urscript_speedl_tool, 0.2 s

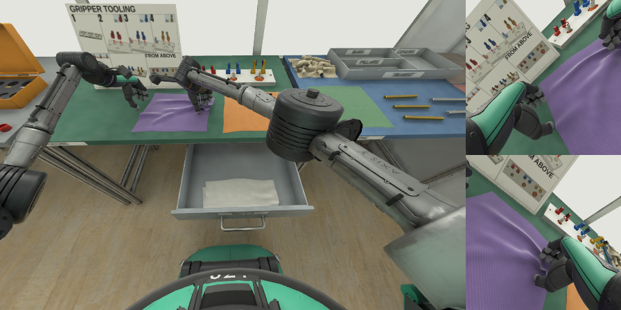R -134 410 524, 1 100 1, 0 -1 100, 35, tips 15 22 125, 21 72 126, 4 72 125, -13 73 121, -28 75 109. L -362 389 521, 0 100 0, -14 0 -99, 44, tips 15 -17 124, 21 -76 125, 4 -76 125, -12 -77 122, -28 -79 110. Base. Head -3 46. Camera 1248, 1 82 57, 100 -1 0

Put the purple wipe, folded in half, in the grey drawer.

speedl(in_tool([0.001, -0.003, 0.002, 0.00, 0.00, 0.00]), a=5) # right
rq_move(161) # right
set_thumb([0.000, 0.000, 0.000]) # right
set_index([0.000, 0.000, 0.000]) # right
set_middle([0.000, 0.000, 0.000]) # right
set_ring([0.000, 0.000, 0.000]) # right
set_little([0.000, 0.000, 0.000]) # right
speedl(in_tool([0.000, 0.000, 0.000, 0.00, 0.00, 0.00]), a=5) # left
rq_move(138) # left
set_thumb([0.000, 0.000, 0.000]) # left
set_index([0.000, 0.000, 0.000]) # left
set_middle([0.000, 0.000, 0.000]) # left
set_ring([0.000, 0.000, 0.000]) # left
set_little([0.000, 0.000, 0.000]) # left
set_base([0.000, 0.000, 0.00])
set_head([0.00, 0.00])
